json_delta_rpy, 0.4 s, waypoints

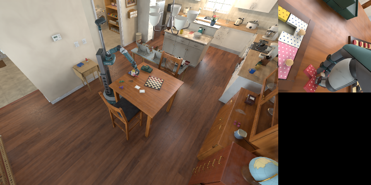R 617 -282 66, -21 -44 -87, 88 31 -37, 5, tips 16 37 124, 24 56 125, 7 56 125. Base. Camera 741 -1996 1535, -3 65 -76, 100 5 1

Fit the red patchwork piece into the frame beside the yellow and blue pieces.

{"arm": {"position": {"x": -52.3, "y": -11.0, "z": 8.5}, "rotation": {"roll": 10.3, "pitch": 20.9, "yaw": 35.1}, "grip": 0.00, "thumb": {"thumb_x": 0.5, "thumb_y": 4.7, "thumb_z": -1.2}, "index": {"index_x": -0.5, "index_y": -2.2, "index_z": -0.7}, "middle": {"middle_x": -0.2, "middle_y": -2.5, "middle_z": -1.0}}}
